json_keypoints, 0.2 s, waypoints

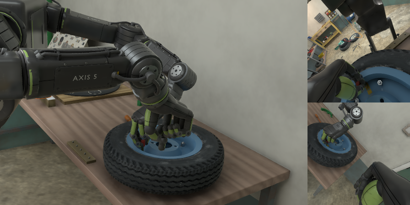R 421 -336 244, 1 0 -100, 70 71 0, 0, tips 21 44 81, 18 48 125, 6 44 75, -10 40 66, -22 39 60. L 402 -46 111, -1 0 -100, 91 42 -1, 0, tips 16 -38 124, 23 -49 124, 6 -58 126, -10 -43 56, -22 -42 51. Base. Camera 324 -1059 607, 9 93 -34, 99 -7 7
{"right": {"points": [420.8, -335.8, 364.4, 414.5, -343.3, 244.4, 428.5, -329.0, 244.4], "thumb": [21.4, 44.4, 80.5], "index": [17.5, 47.9, 124.6], "middle": [5.8, 43.7, 74.6], "ring": [-9.9, 39.9, 65.8], "little": [-22.2, 39.0, 59.7]}, "left": {"points": [403.7, -46.8, 231.4, 411.4, -42.2, 111.4, 393.2, -50.7, 111.5], "thumb": [15.5, -38.5, 124.0], "index": [23.2, -49.3, 124.0], "middle": [5.9, -57.9, 125.6], "ring": [-10.1, -42.7, 55.8], "little": [-21.9, -42.2, 51.0]}, "base": [0.0, 0.0, 0.000]}

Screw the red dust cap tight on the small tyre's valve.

{"right": {"points": [420.6, -336.1, 363.8, 414.3, -343.6, 243.8, 428.3, -329.4, 243.8], "thumb": [21.9, 44.1, 80.6], "index": [17.6, 47.6, 124.6], "middle": [5.7, 43.3, 75.0], "ring": [-9.5, 40.1, 65.9], "little": [-22.1, 39.1, 59.5]}, "left": {"points": [404.7, -50.7, 233.6, 413.7, -49.9, 113.5, 393.7, -49.4, 113.7], "thumb": [10.5, -53.1, 118.2], "index": [23.1, -49.5, 124.0], "middle": [5.4, -45.3, 119.1], "ring": [-10.3, -42.9, 55.5], "little": [-21.5, -42.3, 51.2]}, "base": [-0.1, 0.0, 0.000]}
